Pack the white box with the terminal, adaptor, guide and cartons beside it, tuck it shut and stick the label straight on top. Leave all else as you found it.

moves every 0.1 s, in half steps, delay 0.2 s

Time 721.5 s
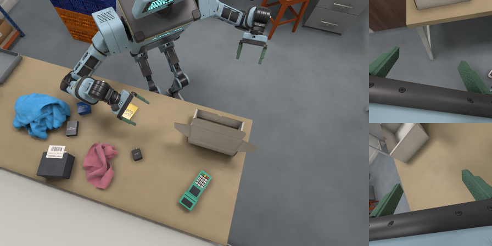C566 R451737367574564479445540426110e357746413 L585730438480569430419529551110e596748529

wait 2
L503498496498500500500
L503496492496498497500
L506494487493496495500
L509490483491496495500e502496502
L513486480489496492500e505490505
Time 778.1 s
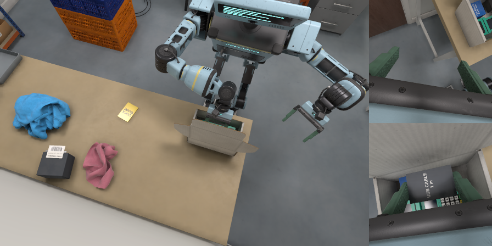C566 R538742343479580444406500535078e484696413 L621726339454582466441500581110e703721393

R498500500
hold
hold
hold
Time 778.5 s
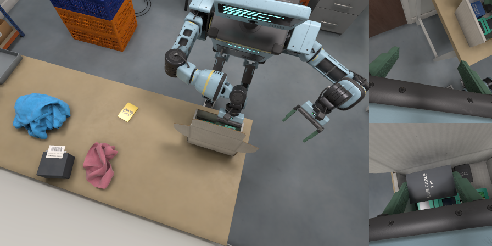C566 R547743339480580443406500533078e492697410 L621726339454582466441500581110e703720393

hold
hold
R500500498
hold
hold
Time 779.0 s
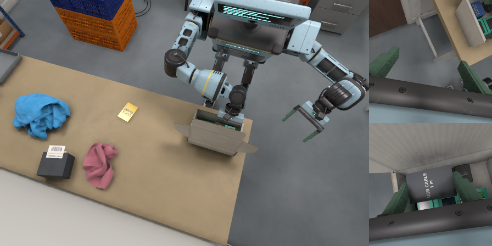C566 R547743339480580443406500533078e492697410 L621726339453582466441500581110e703720393

hold
R495518467500498500500
R491538436
R492558446500498500500
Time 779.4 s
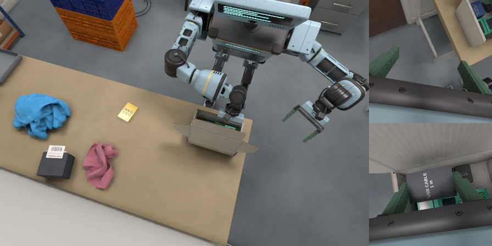C566 R547743338480580443406500533078e492697410 L621726339453582466441500581110e703720393

R496566473
R501570492
R499538494500498498510e500514500
R498518500500498500509
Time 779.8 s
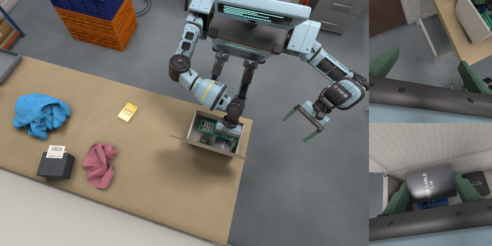C566 R546755329480580443405500532078e496704408 L621726339454582466441500581110e703720393

R498506498498500500500
hold
hold
hold
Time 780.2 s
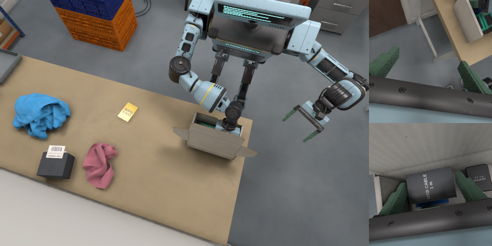C566 R545759328481580443405500532087e496706408 L621726339453582466441500581110e703720393

R500448500
R493400503500500500519
R463402519500502500500
R428438534502504500500
R405476545502506498500
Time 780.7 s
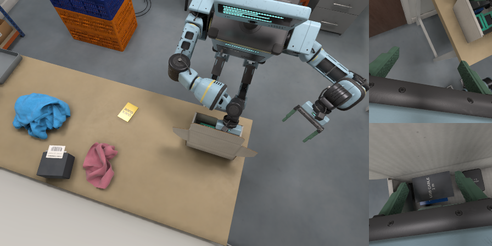C566 R545748329481580443405500532087e495701408 L621726339453582466441500581110e703720393

R392500551502506498500e405496553
R389512555502506498500e406500561
R387514554504506501500e411502568
R389514555504506501500e419506573
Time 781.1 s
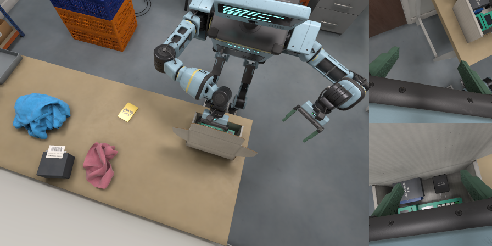C566 R526740338480580444406501535106e477697417 L621726339453582466441500581110e703721393

R389514555502508498500e424510578
R389514555502508498500e432510581
R389512555502506500500e439508584
R389512553502506500500e445508589
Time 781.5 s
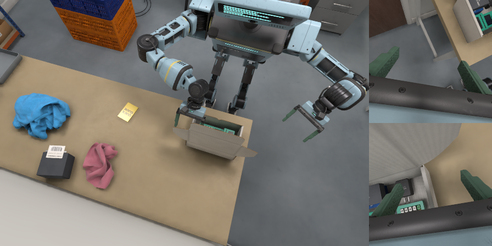C566 R501743350477581446408501540106e459698433 L621726339453582466441500581110e704720393

R391512553502506498500e452508590
R391510553502506498500
R389512555502506500500
R389512555502506500500
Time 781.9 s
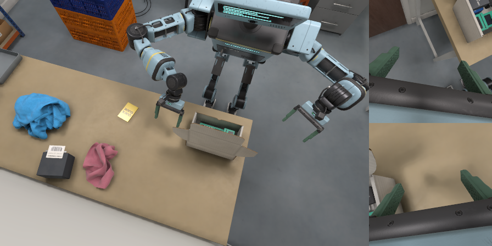C566 R477746362475582448410501544106e446700453 L621726339453582466441500581110e704720393

R391512553502508500500
R389512553502508500500e487504577
R391514553502506498500e491502574
R398524548502506498500
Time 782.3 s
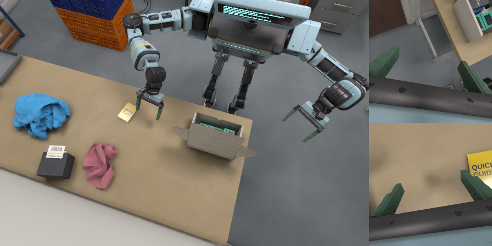C566 R452748373473583451412500548106e440703472 L621726339453582466441500581110e704720393

R409544541502506500500
R440568524
R468582510
R490554501
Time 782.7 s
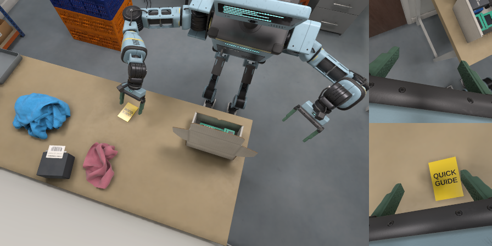C566 R430754384472584453415500552106e438705486 L621726339453582466441500581110e704720393

hold
hold
hold
R500500500
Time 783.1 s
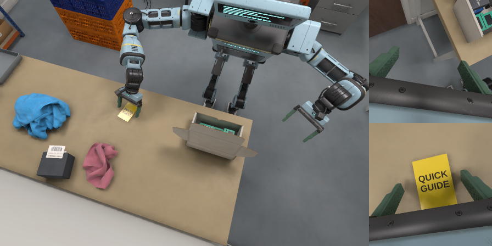C566 R426766385471584454415500552106e438708486 L621726339454582466441500581110e703720393

R496504499
R494508499
R494510501
R496508501
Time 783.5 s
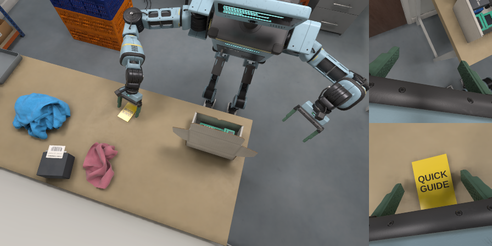C566 R425766385471584454415500553106e438708486 L621726339453582466441500581110e703720393

R498506502
R500506500500498498500
R500506500
R500506500500500500500
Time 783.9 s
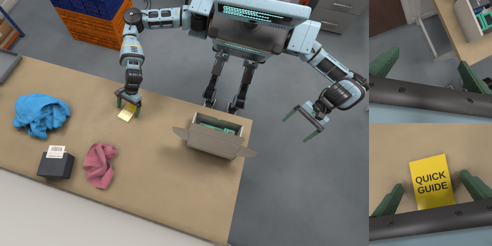C566 R424768385471584454415500552106e438708486 L621726339453582466441500581110e703720393

R500506500
R500500500
hold
hold
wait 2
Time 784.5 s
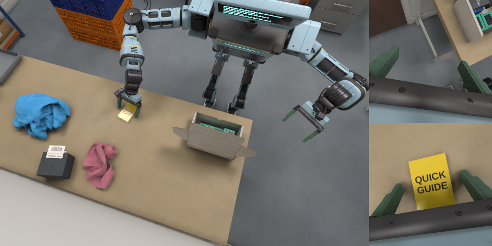C566 R424768385472584454415500552106e438708486 L621726339453582466441500581110e703720393

hold
R500500500500500500460
R500500498500500500460
R500500498500500500460
R500500500500500500460
R500500500500500500460
R500500500500500500490
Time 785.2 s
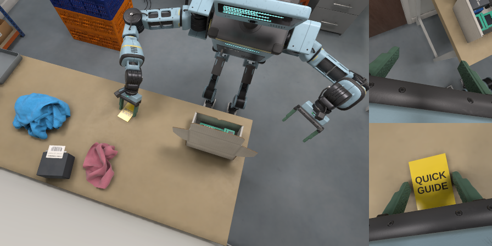C566 R424768385472584454415500552071e438708486 L621726339453582466441500581110e703720393

R500500500500500500490
R500500500500500500490
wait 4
R502460498
R511422496
R538416487500498500500
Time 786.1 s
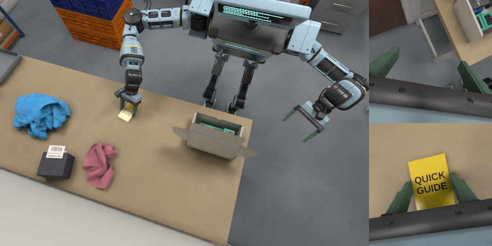C566 R424768385472584454415500552069e438708486 L621726339454582466441500581110e703720393

R570430476500496500500
R596448466500494500500
R611464462500494500500e504484444
R615474460500492500500e508482434
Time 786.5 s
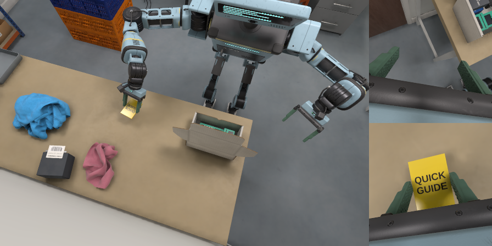C566 R435751381473584453414500550069e438705484 L621726339454582466441500581110e703720393

R619478459500492500500e513484423
R617484459502494498500e518490416
R616484456500494498500e525490411
R618490457500492500500e531490410
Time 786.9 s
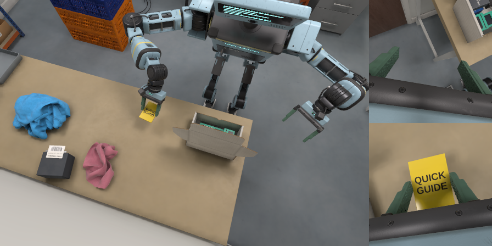C566 R461745372475584451411500546069e440702470 L621726339454582466441500581110e703720393

R618494455500492500500e540492405
R616498454500494500500e546492408
R616500454500494500500e556490407
R618500453500492500500
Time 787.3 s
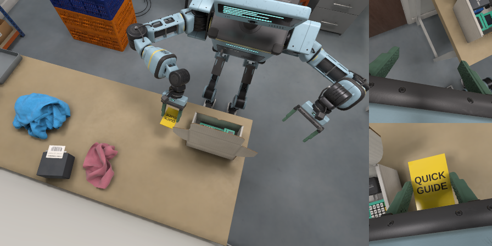C566 R487743363478584451409500541069e447700450 L621726339454582466441500581110e703721393

R618502455500492500500
R616500454498494500500
R609498457498494500500e577496428
R566500475e548490461
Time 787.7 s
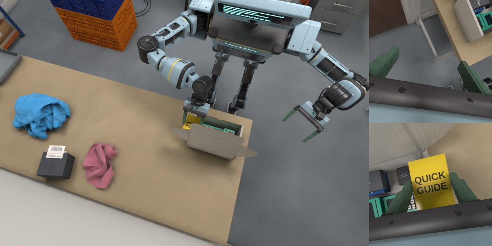C566 R513743353480584450407500536069e461699430 L621726339454582466441500581110e704720393

R522500491e516496488
hold
hold
R500498500
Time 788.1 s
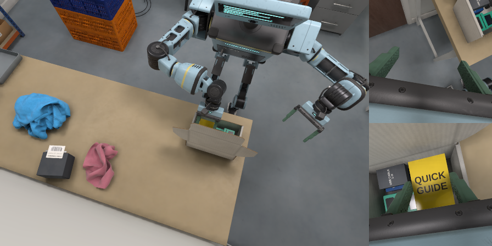C566 R525743348481584449406500535069e473698420 L621726339453582466441500581110e704720393

hold
hold
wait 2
R500528488
R499558478
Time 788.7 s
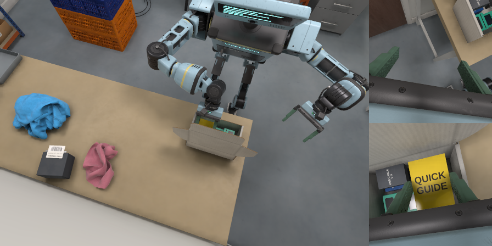C566 R525743348481584449406500535069e472698420 L621726339453582466441500581110e703720393

R500572484
R501566494
R500548500
R500530500500500500510
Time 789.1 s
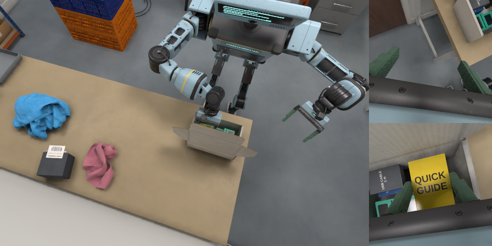C566 R525753345481584449406500535069e474704419 L621726339454582466441500581110e703720393

R500514500500500500508
hold
hold
hold
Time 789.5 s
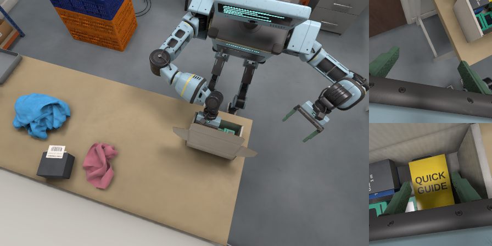C566 R525761345481584449406500535079e474708419 L621726339453582466441500581110e703720393

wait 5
R498446498
R494396499500496500460e491442507
R479390507500482500460e468440528
R459418516500466498460e442460552
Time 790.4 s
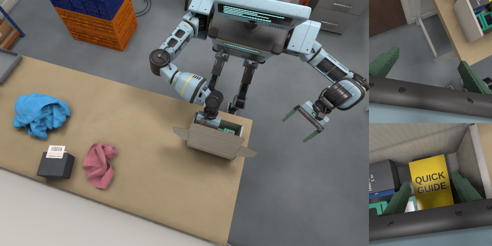C566 R524757345481584449406500535077e474706419 L621726339454582466441500581110e703720393

R443452520500456498500
R436482523500450500500 L494500497500504500460
R434492525498448500467 L473490478500520500460
R438492523498448498500 L449478460500536500460
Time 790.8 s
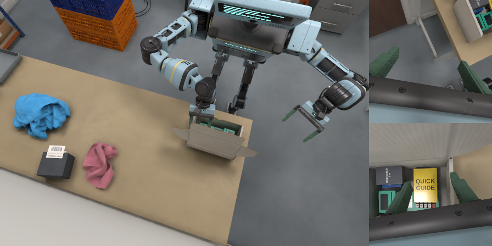C566 R516738348493584446401500513063e463697428 L621726339453582466441500581110e704720393

R439492519500446498500 L439474451500544500460
R441488514500446500500 L437474450500546500460
R449480507498448500500 L438474453500544500468
R454474499498446500500 L439472451500544500500
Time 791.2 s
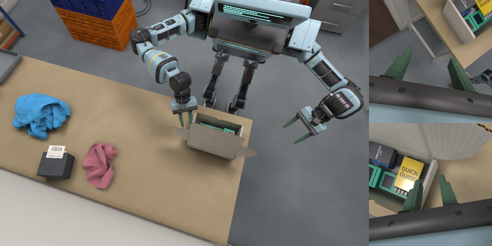C566 R502736353516584447404501473030e450700444 L612722332447582478462500592062e691723382

R459470492500446500500 L440474451500544500500
R466466487500448500500 L442474451500544500500e413446459
R472464482498452500500 L446476456500540500500e418436468
R477464478498456500500 L449478460500538502500e419430476
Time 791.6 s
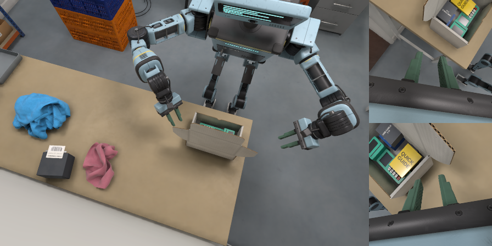C566 R492731353535583458422501437030e448702447 L598716321443582498496500600030e670718369

R481462475498458502500 L450492466498532502500e422442482
R486462474500460502500 L449514476498524500500e432470494
R488462472500462500500 L449532487500518500500
R493472479500474500500 L465524491500512500500
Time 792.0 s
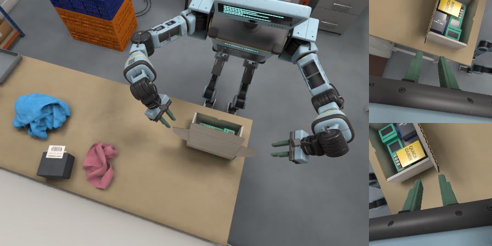C566 R487722348548583471449500414030e455699438 L587712313445583514525500597030e652704363

R497488492 L486510496
L498500500
hold
hold
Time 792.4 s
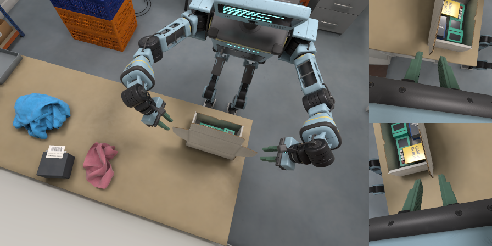C566 R485717344553583482467501406030e464695427 L579717311448583520534499594030e642702362

R507512497 L494512501
R517526494500498500500 L485528506500498500500
R522534491 L478536509502496500500
R524536491502498500500 L478536509
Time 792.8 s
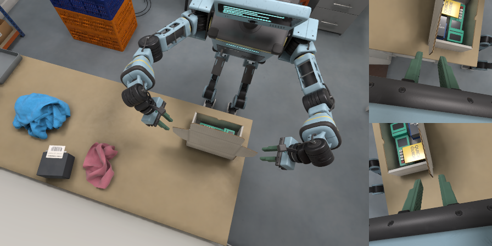C566 R486718344553583481466501406030e464695428 L578717311448583519534500594030e642703362

R524534491 L476536509502498498500
R524534491502500498470 L478536509502498498470
R515524494 L485526506
R507510497 L494512501500498500500
